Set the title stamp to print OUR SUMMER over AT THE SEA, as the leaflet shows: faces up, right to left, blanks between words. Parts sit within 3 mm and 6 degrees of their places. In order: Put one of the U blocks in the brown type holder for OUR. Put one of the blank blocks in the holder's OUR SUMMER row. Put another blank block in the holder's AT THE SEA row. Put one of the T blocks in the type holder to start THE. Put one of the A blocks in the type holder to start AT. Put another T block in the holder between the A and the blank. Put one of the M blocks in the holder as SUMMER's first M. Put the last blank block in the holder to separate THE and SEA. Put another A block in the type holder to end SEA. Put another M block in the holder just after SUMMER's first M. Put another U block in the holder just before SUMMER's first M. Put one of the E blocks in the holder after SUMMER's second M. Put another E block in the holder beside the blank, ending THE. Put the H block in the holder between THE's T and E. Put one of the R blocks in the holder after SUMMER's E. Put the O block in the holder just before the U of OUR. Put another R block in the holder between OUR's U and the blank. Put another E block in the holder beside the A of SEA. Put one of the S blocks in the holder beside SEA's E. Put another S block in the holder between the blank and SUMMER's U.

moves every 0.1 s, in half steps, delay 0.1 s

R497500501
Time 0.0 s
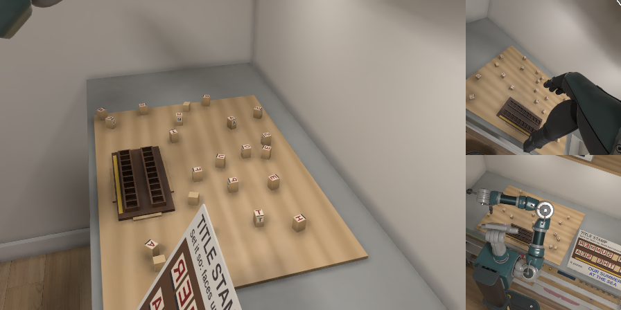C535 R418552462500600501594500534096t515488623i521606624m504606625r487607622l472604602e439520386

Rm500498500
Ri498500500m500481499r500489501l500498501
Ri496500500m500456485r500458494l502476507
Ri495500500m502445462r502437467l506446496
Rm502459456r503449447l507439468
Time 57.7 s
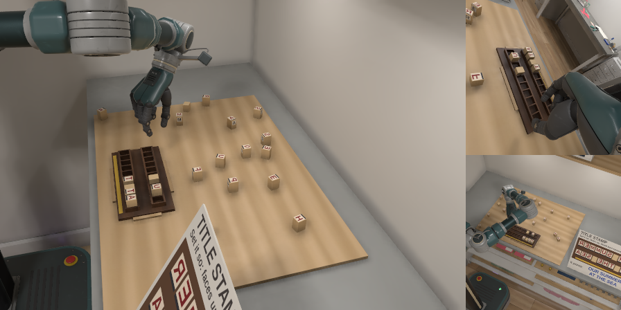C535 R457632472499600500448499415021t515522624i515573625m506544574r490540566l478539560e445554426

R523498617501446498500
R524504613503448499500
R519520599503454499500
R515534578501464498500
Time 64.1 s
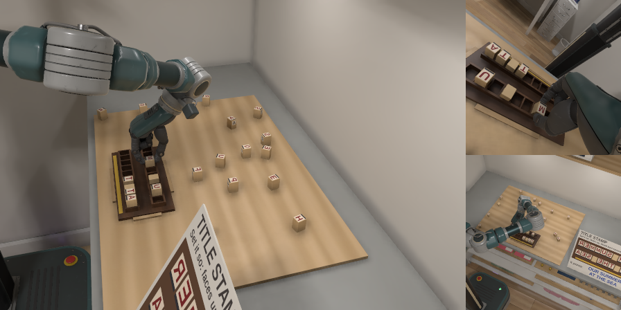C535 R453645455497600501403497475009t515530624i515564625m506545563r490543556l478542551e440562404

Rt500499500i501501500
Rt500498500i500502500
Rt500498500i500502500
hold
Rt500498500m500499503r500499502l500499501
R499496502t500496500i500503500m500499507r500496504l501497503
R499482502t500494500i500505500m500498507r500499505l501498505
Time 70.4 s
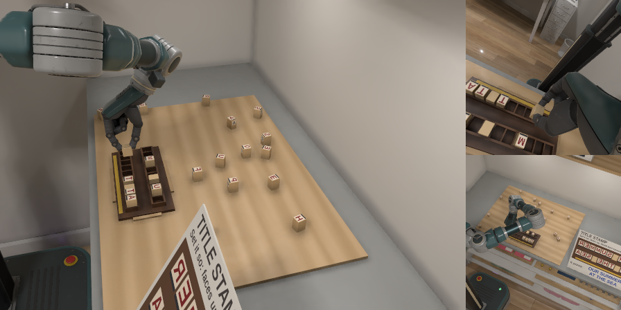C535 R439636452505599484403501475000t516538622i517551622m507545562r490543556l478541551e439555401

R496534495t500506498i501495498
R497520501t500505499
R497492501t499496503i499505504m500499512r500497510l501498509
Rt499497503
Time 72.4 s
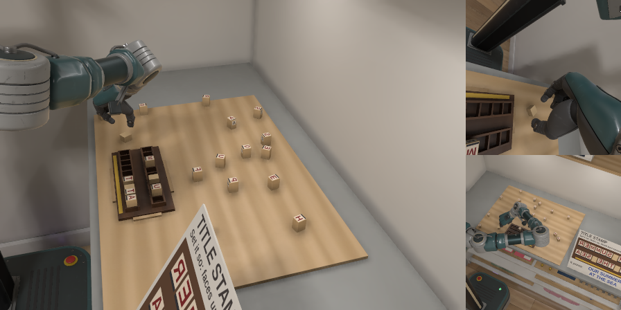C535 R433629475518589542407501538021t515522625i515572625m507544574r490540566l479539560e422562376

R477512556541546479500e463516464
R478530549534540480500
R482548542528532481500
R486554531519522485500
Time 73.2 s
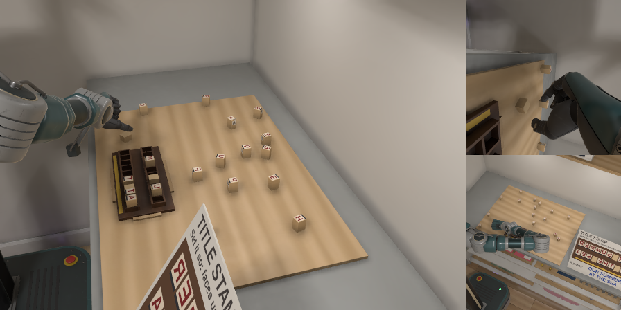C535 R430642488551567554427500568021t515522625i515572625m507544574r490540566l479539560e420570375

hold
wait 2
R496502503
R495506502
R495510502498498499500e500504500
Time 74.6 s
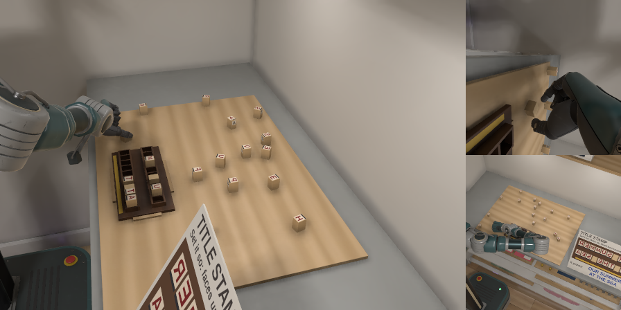C535 R430647487550567554426501568021t515522625i515572625m507544574r490540566l479539560e420575375

R494510503
R496510503
R496510503e496510498
R495508504e496514500
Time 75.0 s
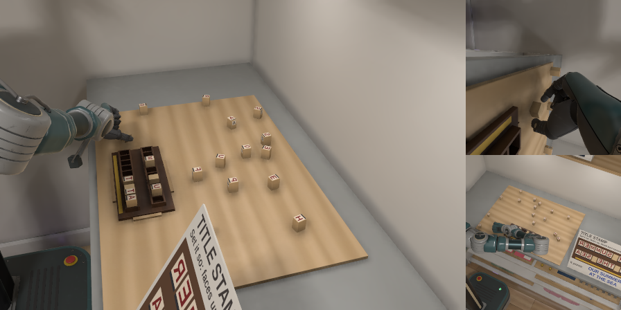C535 R430650487550567554426501568021t515522625i515572625m507544574r490540566l479539560e420577375

hold
hold
hold
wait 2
R494498503
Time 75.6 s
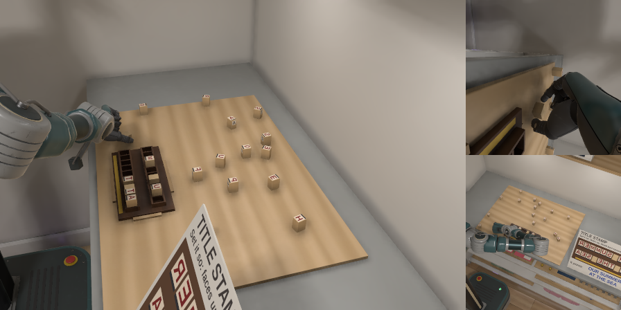C535 R430650487550567554426501568021t515522625i515572625m507544574r490540566l479539560e420577375

hold
R495500504
R495500504
hold
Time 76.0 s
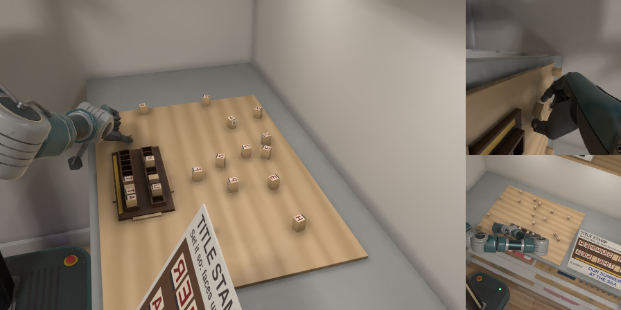C535 R430650487550567554426501568021t515522625i515572625m507544574r490540566l479539560e420578375

Rt500504500i500498500
Rt500506500i500496500
Ri500496500
Rt500505500i500496500
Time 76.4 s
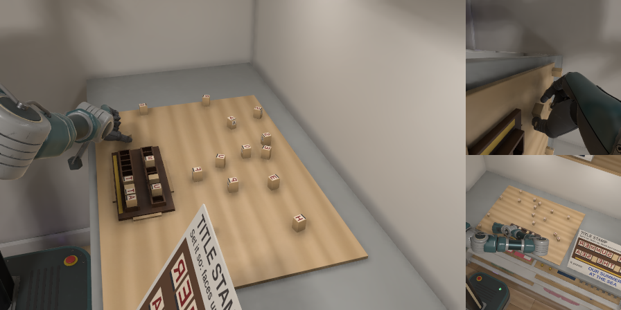C535 R430650488550567554426501568015t515527625i515569625m507544574r490540566l479539560e420578375

Rt500505500i500496500
Ri500496500
Rt500504500i500496500
Rt500501500i500499500
Rt501506498i501494498m500500499r500500499l500500499
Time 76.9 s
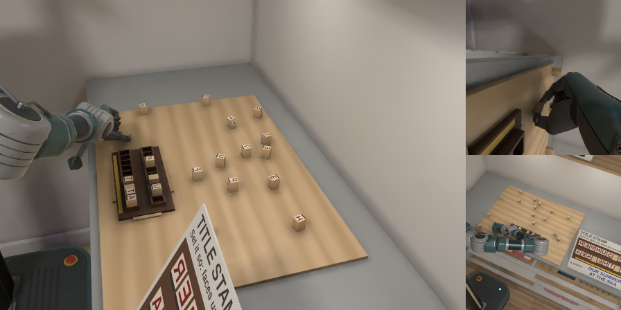C535 R430650488550567554426501568009t515531625i515565626m507544574r490540566l479539560e420578375

Rt501512496i502489496m500500497r500500497l500500497
R496496503t501515495i502486496
R496484503t501514496m500500497r500500497
R495468504m500500497r500500497l501501498
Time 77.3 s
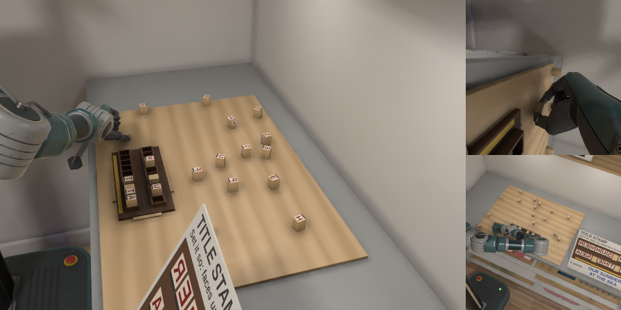C535 R430649487550567554426501568007t515532624i515564625m507544571r490540563l479539557e419577375

R495452504m500500497l501501498
R496442503m500500497r500500497l501501498
R498446504498500504500m500500497r500500497l500500498e498468492
R497456505494500508500e504472497
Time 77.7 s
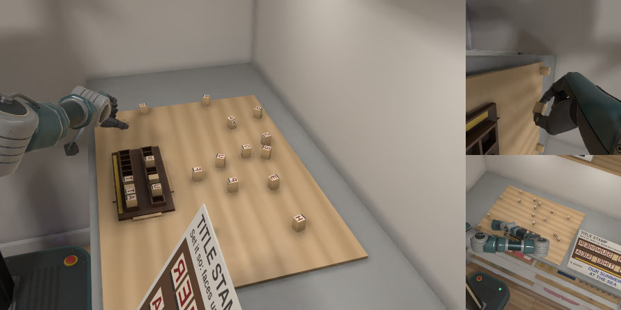C535 R430639487550567554426501568007t515532624i515564625m507544568r490540560l479540555e417574373

R500472509483500514500m500500497r500501497l500500498e517480514
R501488510474500523500
R505496512464500533500m500500497l500501498
R506496514456500540500
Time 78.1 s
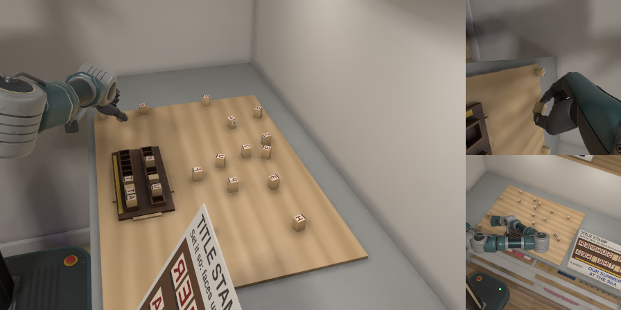C535 R430635489537584540426500568007t515532624i515564625m507544564r490541557l479541552e424568379

R506494514452500542500m500501498r499501499
R506494514452500542500
R506498514452500542500
R508498515452500542500
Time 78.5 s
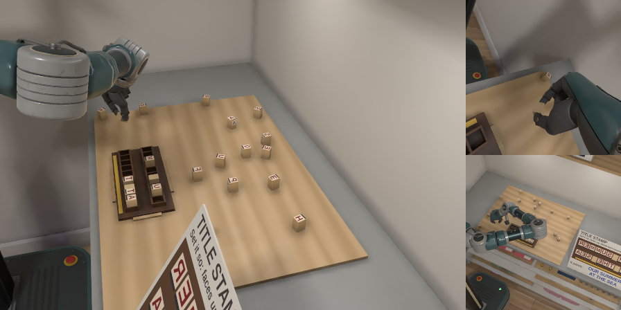C535 R431635490506600507426500568008t515532624i515564625m507545563r490542556l478541551e437564397

R508500515452502542500
R506500514455502542500
R504502514460500537500
R503502511466500529500
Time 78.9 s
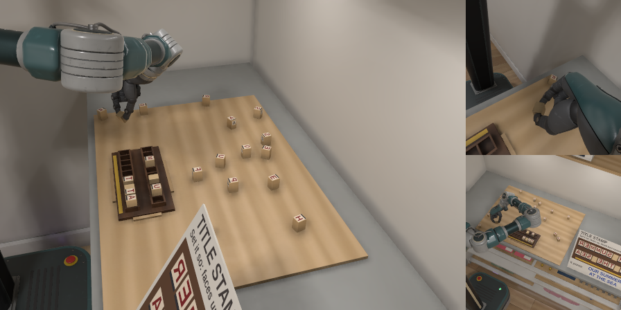C535 R431635492475593475427499568008t515532624i515564625m507545563r490542556l478541551e444566416

R501502507475500521500
R500506504484500512500
R499530502493500505500
R497552501
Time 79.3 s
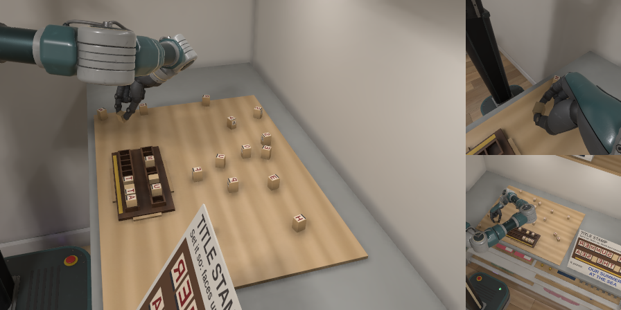C535 R431636493465586463427500568008t515532624i515564625m507545563r490542556l478541551e445568424

R497556501
R499546502
R497528501
hold
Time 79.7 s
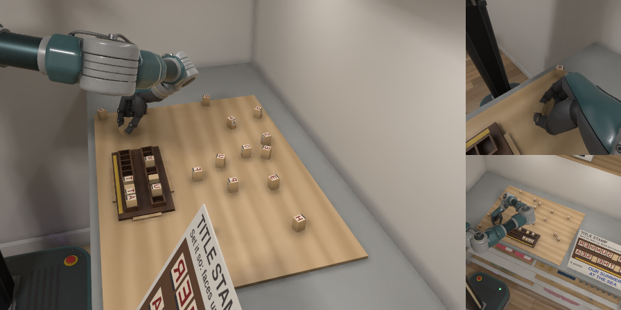C535 R431647492465586463427500568008t515532624i515564625m507545563r490542556l478541551e445575427

hold
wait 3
R499500502
R500500500
hold
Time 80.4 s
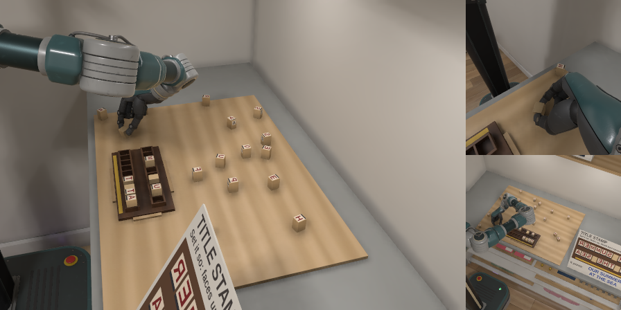C535 R432647492465586463427500568008t515532624i515564625m507545563r490542556l478541551e445575426

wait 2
R499502502
R499506502
R497510501499498502500
R497510501
